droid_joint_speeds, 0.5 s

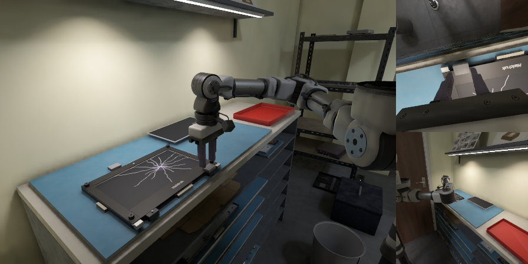R joints 62 94 -79 124 -81 97 -111, 631 1 57, 0 -1 -100, 11 99 -1, 39. Torso joints 580. Base. Camera 337 512 376, 50 -79 -36, -85 -53 -2

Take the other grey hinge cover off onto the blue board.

[0.00, -0.04, -0.06, 0.02, -0.06, -0.04, 0.00, 0.65, 0.000, 0.000, 0.000, 0.000]
